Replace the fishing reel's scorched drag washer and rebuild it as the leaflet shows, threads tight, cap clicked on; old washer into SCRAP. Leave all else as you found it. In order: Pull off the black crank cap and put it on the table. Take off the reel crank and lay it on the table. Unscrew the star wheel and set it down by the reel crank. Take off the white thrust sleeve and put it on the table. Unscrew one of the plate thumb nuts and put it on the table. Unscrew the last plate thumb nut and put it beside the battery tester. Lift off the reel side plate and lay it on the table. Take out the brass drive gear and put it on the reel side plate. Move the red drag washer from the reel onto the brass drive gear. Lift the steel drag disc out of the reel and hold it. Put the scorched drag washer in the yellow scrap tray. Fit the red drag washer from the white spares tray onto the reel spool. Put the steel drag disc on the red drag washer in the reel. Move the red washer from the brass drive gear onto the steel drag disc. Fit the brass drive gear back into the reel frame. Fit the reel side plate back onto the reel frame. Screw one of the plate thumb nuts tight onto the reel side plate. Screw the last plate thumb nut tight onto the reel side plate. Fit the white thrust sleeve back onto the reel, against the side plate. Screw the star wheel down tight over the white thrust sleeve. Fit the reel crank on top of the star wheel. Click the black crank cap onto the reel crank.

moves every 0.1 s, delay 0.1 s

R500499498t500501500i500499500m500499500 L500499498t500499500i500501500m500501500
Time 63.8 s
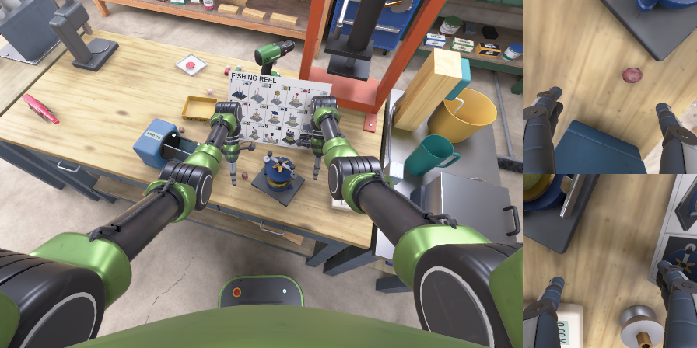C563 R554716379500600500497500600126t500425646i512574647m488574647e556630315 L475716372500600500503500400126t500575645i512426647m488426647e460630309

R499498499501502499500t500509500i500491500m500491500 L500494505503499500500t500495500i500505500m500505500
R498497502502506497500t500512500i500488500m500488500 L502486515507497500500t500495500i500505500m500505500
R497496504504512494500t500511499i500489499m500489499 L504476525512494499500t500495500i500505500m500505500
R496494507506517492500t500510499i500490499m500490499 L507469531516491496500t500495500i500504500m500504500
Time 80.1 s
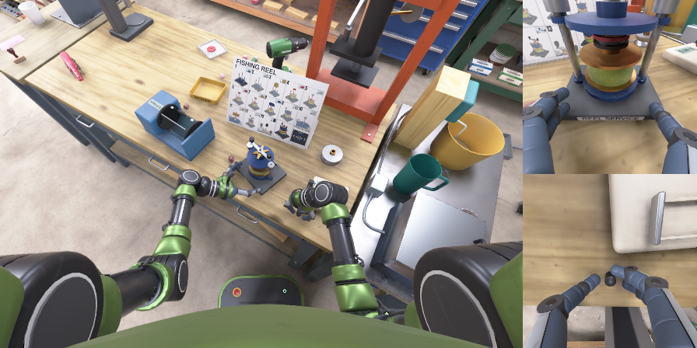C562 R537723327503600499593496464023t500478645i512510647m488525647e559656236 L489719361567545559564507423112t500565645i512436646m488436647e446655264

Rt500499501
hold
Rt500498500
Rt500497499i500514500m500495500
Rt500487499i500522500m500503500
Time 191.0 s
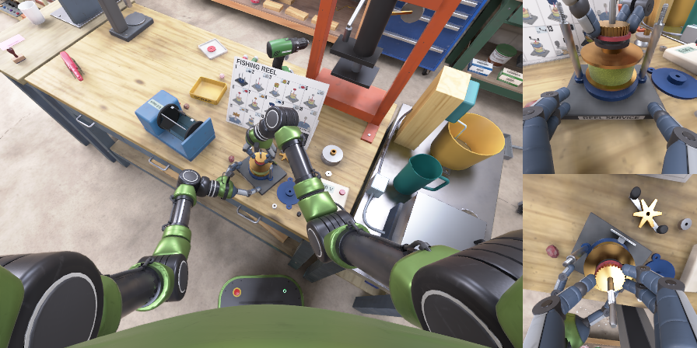C562 R501697372504600500598496480033t500474645i512524646m488524646e545648287 L489719361567545559563507423110t500563646i512437647m488436647e446655264

R500498500t500508498i500495499
R500496500t500509498i500494499m500494499
hold
Rt500509498i500493498m500493498
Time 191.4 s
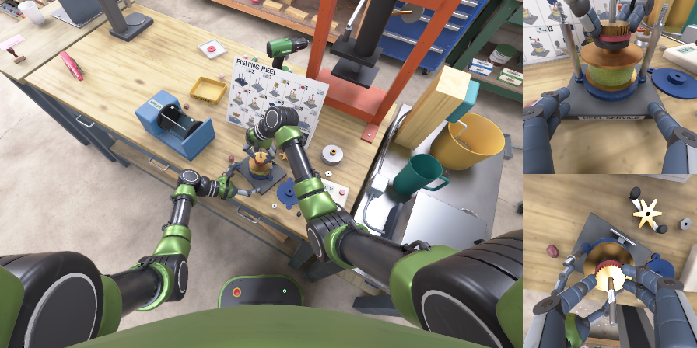C562 R501697372504600500598496481032t500475645i512524647m488524646e545648287 L489718361567545559564507423110t500563646i512437647m488436647e446655264

hold
hold
hold
hold
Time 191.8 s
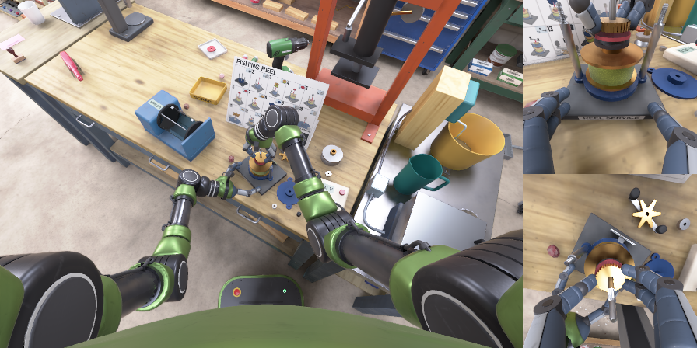C562 R501697372504600500598496480031t500475645i512524646m488523646e545648287 L489719361567545559564507423110t500563646i512437647m488436647e446655264

R500487500
R500474500
R500461500
R501454500
R502451499
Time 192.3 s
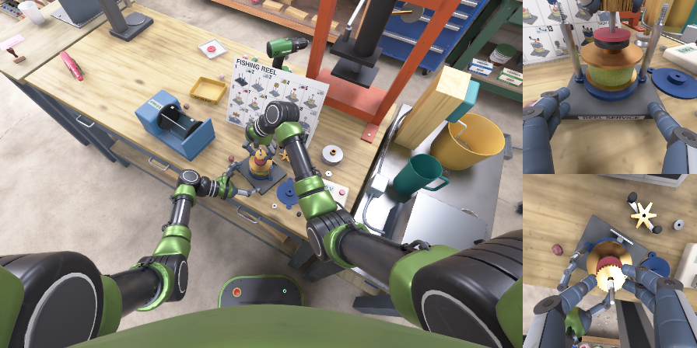C562 R501689372504600500598497481031t500475645i512524646m488523646e545647289 L489719361567545559563507423110t500563646i512437647m488436647e446655264

R504453496
R515470487
R527490477
R538513468
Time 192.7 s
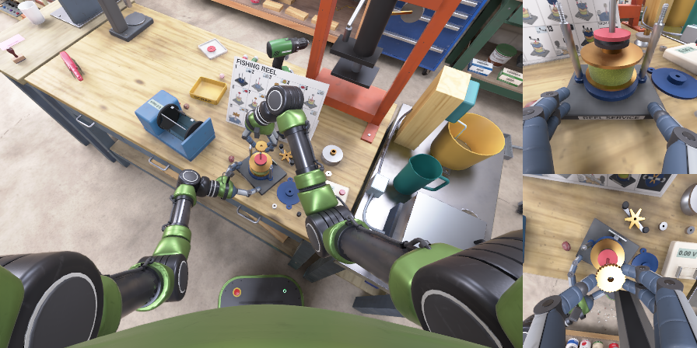C563 R503676370504600500598497480031t500475645i512524646m488523646e546648288 L489719361567545559564507423110t500563646i512437647m488436647e447655264

R544529463
R545540462
R544547463
R540553466
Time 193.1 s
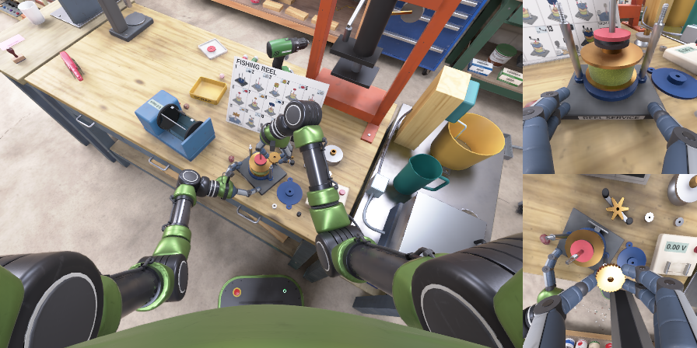C562 R515683360503600500598497480031t500475645i512524646m488523646e551652278 L489719361567545559563507423110t500563646i512437647m488436647e446655264

R535557470
R528559476
R520557482
R512548489
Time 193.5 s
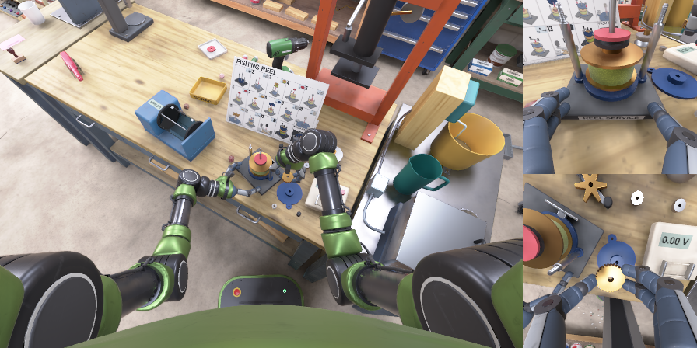C562 R527702350503600500598497480031t500475645i512524646m488523646e556656262 L489719361567545559563507423110t500563646i512437647m488436647e446655264

R506537494
R503523498
R501512499
hold
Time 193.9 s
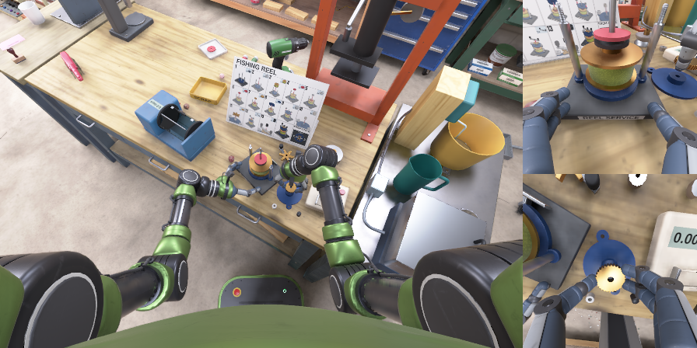C562 R530713348504600500598496481031t500475645i512524646m488523646e557656260 L489719361567545559563507423110t500563646i512437647m488436647e446655264

hold
hold
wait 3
R499506500
R499513500
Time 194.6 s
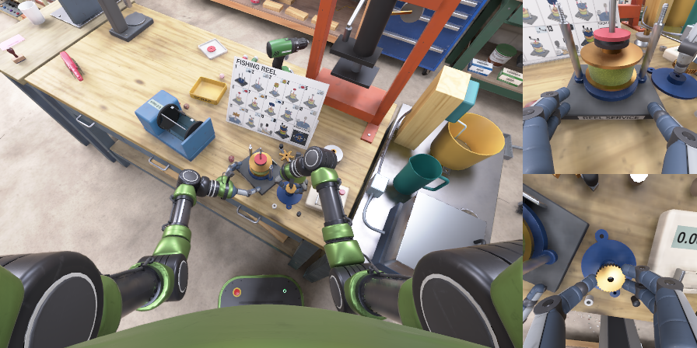C562 R530714348504600500598496480031t500475645i512524646m488523646e557656260 L489719361567545559563507423110t500563646i512437647m488436647e446655264

R499516500
R499515500
R499510500500501501500
hold
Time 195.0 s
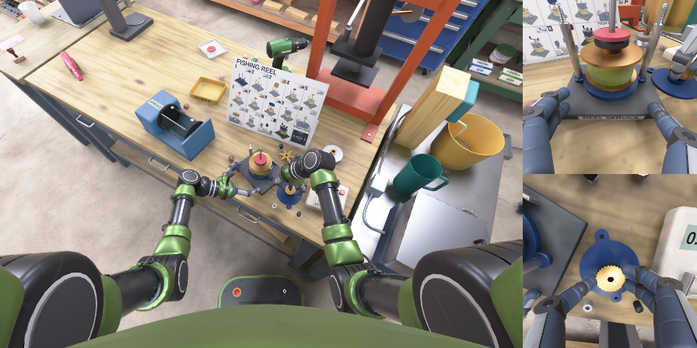C562 R529719348504600500598496480031t500475645i512524646m488523646e557656260 L489719361567545559563507423110t500563646i512437647m488436647e446655264

hold
R500501499500500500500
hold
hold
R500500500t500504499i500497499m500497499
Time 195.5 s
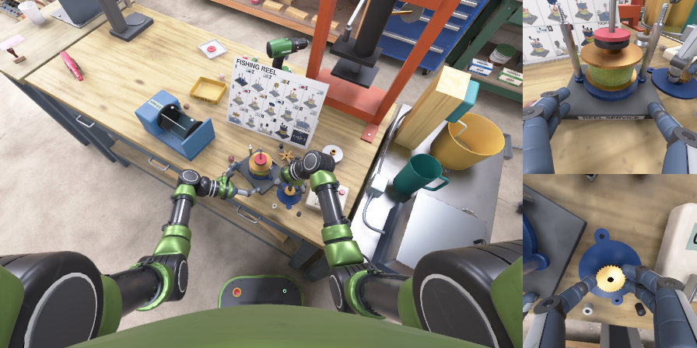C562 R529719348503600500598497480032t500475645i512524646m488524646e557656260 L489719361567545559563507423110t500563646i512437647m488436647e446655264

Rt500501500i500500501m500500501
R500499500t500498500i500501500m500501500
R500497500t500497500i500503500m500503500
R500491500t500496500i500504500m500504500
R500481501t500492500i500508500m500509500
R498466502500499500500t500491500i500510500m500510500
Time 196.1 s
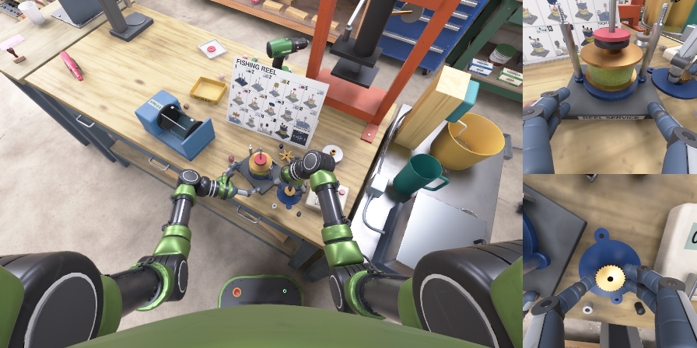C562 R529718348503600500598497480039t500471645i512527647m488527646e557656260 L489719361567545559563507423110t500563646i512437647m488436647e446655264

R495452504m500508500
R488441509500498500500
R481436515499498500500
R473436523499497500500
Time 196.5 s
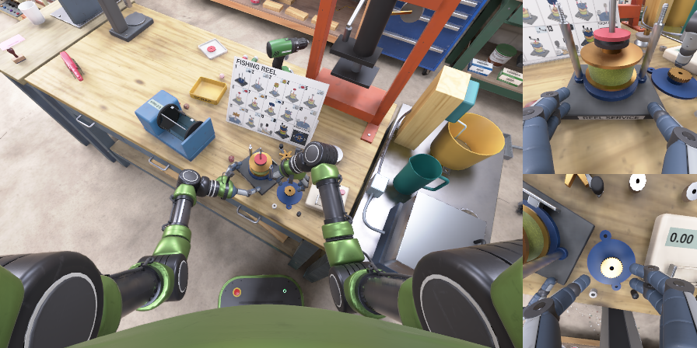C562 R527703350503600500598497481056t500463645i512536647m488536646e556656263 L489719361567545559563507423110t500563646i512437647m488436647e446655264

R466439529499497500500m500501500
R460445533500497500500
R456452536500497500500
R453467539500497500500
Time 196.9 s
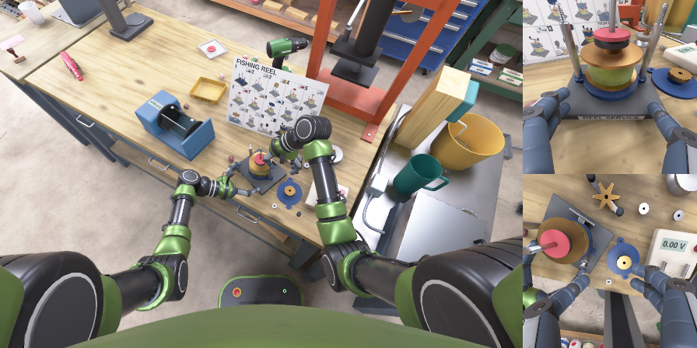C562 R517685358503600500599497484056t500463645i512536647m488536646e551652278 L489719361567545559563507423110t500563646i512437647m488436647e446655264

R453485539500497500500
R462511532500497500500
R474531521
R486539511
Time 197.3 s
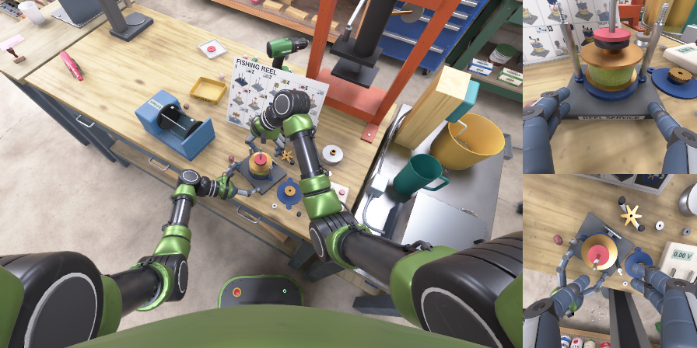C562 R503681370504600499599496488057t500463645i512536647m488536646e545647289 L489719361567545559564507423110t500563646i512437647m488436647e446655264

R494536504501499501500
R498523502
R500513500
hold
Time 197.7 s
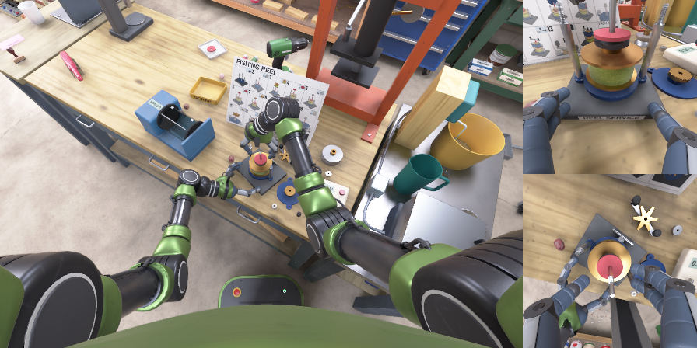C562 R501691371503600499599497489057t500463645i512536647m488536646e545647289 L489719361567545559564507423110t500563646i512437647m488436647e446655264

R501502500500500500500
hold
R500500500
hold
hold
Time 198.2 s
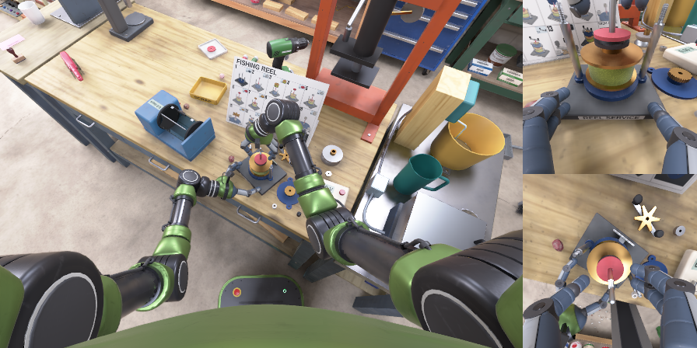C562 R501692372503600500599497489057t500463645i512536647m488536646e545647289 L489719361567545559563507423110t500563646i512437647m488436647e446655264

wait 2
R500509499
R501517499
R501522499
R501520500
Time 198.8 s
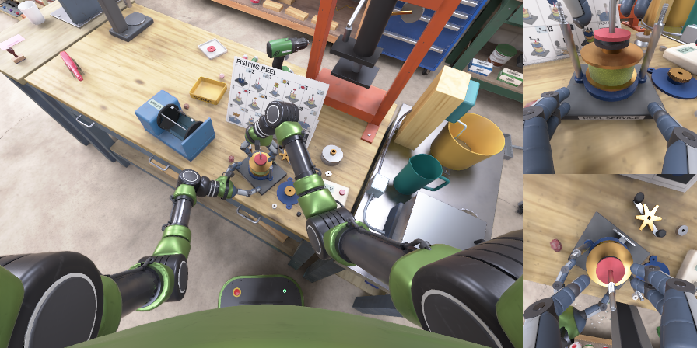C562 R501695371503600500599497489057t500463645i512536647m488536646e545647289 L489719361567545559563507423110t500563646i512437647m488436647e446655264

R501514500
hold
hold
hold
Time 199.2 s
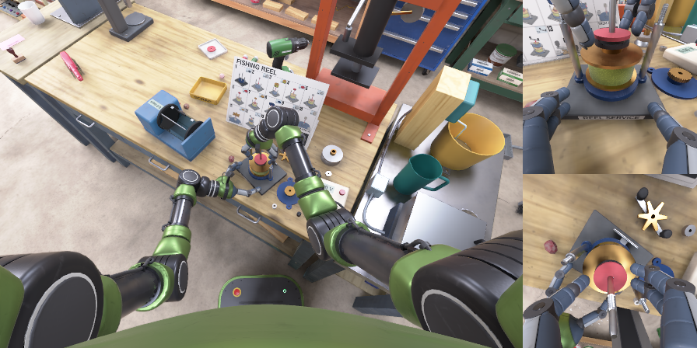C562 R501699371503600500599497489057t500463645i512536647m488536646e545648288 L489719361567545559564507423110t500563646i512437647m488436647e446655264

hold
Rt500504500i500496500m500496500 L500502496
R500501500t500512500i500488500m500488500 L500494496
Rt500508500i500492500m500492500 L500483496499500503500
Ri500496499m500496499 L500472496498499503500m500501500
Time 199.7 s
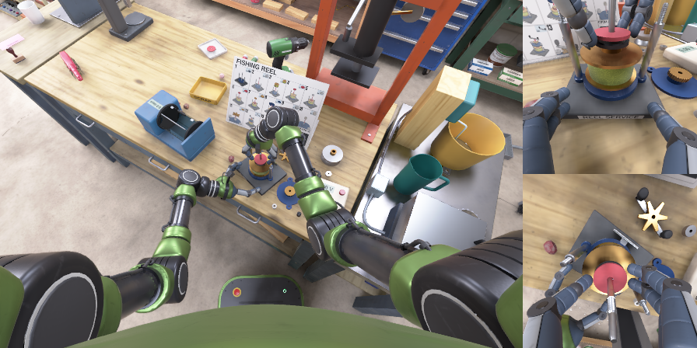C563 R501700371503600499599497489042t500470645i512529647m488529647e545648287 L489717360566547559563507423110t500564646i512437647m488436647e447655261

Rt500508498i500495499m500494499 L499468495494495503500t500502500i500499500m500499500
R500498497t500514496i500490497m500489497 L498472493490491504500m500499500
R500493498 L495478490485487505500
R500485499t500514496i500488497m500487497 L493482488483485506500
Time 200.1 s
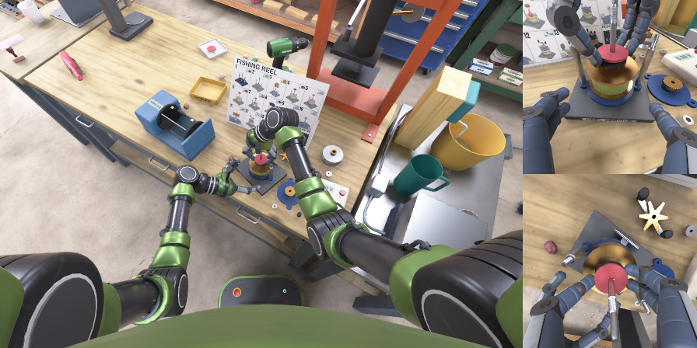C563 R501699371503600500599497489039t500472645i512527646m488528646e545648287 L488709358559555559569503428113t500566646i512436647m488436647e447656254

R501474499 L491484487481483506500
R501464499i500489498 L491484485481483507500
R501456499 L490485485481483507500
R501453498 L490486484481483507500
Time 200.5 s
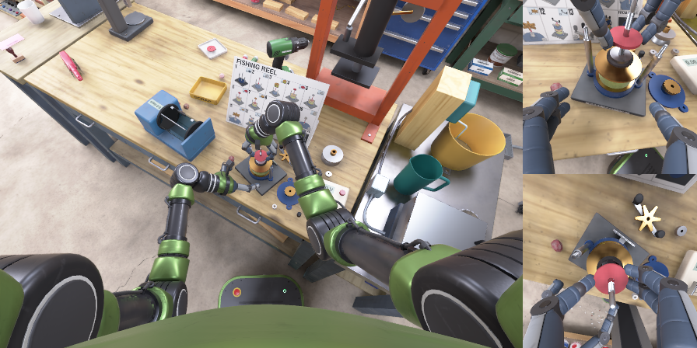C563 R501691371503600500599497489038t500472645i512527646m488528646e545647288 L485705355546568556579496439113t500566646i512436647m488436647e448657249

R502453497 L489487485481483506500
R506457494 L489488484481483506500
R517474485 L489488485481483506500
R530494475 L489488485481483507500
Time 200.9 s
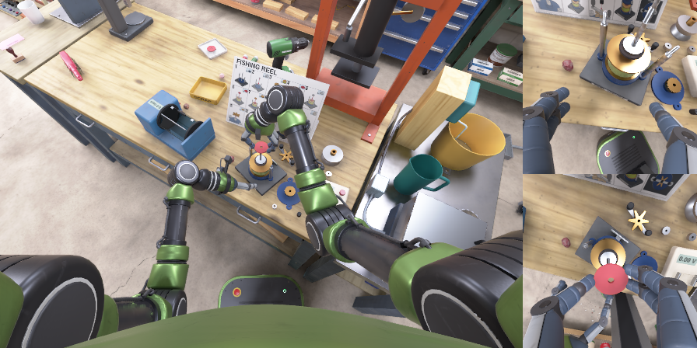C563 R502677370503600500599497489038t500472645i512527646m488528646e544646290 L481701350532582548590491456113t500566646i512436647m488436647e448657245

R540515466 L489488485481483507500
R544529462 L490488484480483507500
R545539461 L490488484480483507500
R543545463 L489488485480483507500
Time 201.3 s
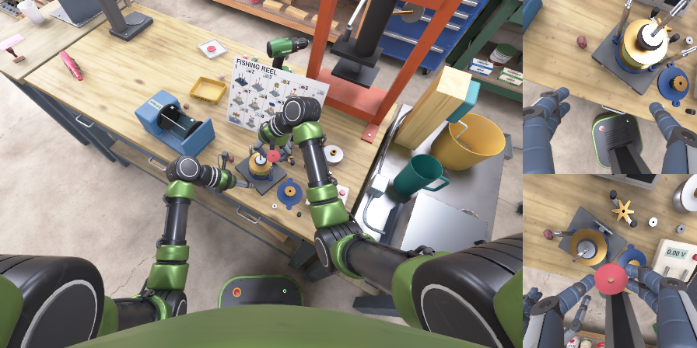C563 R515683359503600500599497489038t500472645i512527646m488528646e551652277 L477697344516593532597490478113t500566646i512436647m488436647e448657245

R539550466 L488488486481483507500
R534554471 L488488486481483507500
R526556477 L489490486482484506500
R518554483 L490491487483485506500
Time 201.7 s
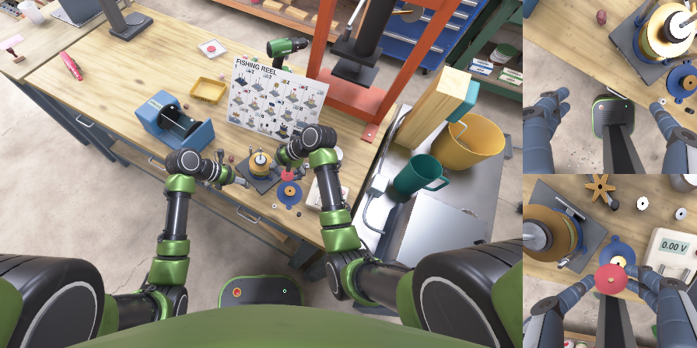C563 R527699350503600500599497489038t500472645i512527646m488528646e556655264 L473694340505599513600495498113t500566646i512436647m488436647e448657248

R511545489 L492492490487488505500
R506534494 L494493492490491504500
R503521497
hold
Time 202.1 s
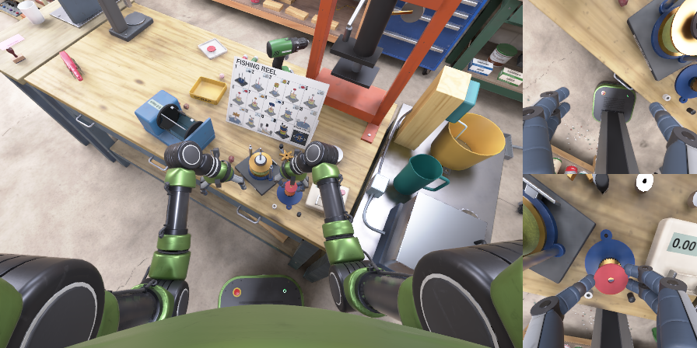C563 R529711348503600499599497489038t500472645i512527646m488528646e557656261 L471692337501600502600499509113t500566646i512436647m488436647e448657250

L499499498499499500500
hold
hold
hold
hold
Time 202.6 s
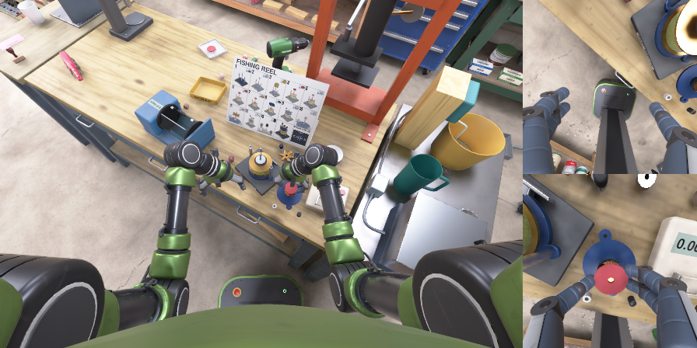C563 R530713348503600500599497489038t500472645i512527646m488528646e557656260 L470692337500600500599500510113t500566646i512436647m488436647e448656251

hold
R500499499
hold
hold
R500499498
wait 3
R499507499
R499515500
R499518500
